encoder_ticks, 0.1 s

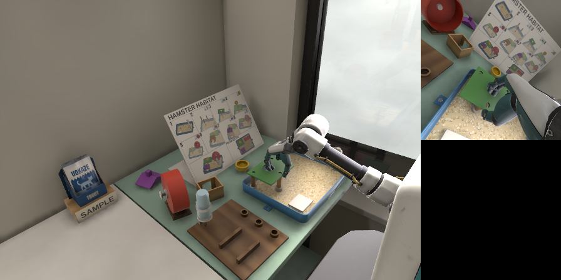R joints 8 31 111 26 -78 11, 476 -363 89, 0 -1 -100, 100 -2 0, 38, tips 15 19 124, 24 72 125, 7 72 125, -10 43 56, -22 42 51. Torso joints 366. Base. Camera 44 332 689, 64 -58 -50, -70 -71 -7
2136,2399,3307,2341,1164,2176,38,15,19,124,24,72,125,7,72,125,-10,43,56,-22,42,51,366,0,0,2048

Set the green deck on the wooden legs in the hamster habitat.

2133,2391,3296,2335,1177,2169,23,17,45,117,23,58,122,6,60,121,-10,43,56,-21,42,51,366,0,0,2048
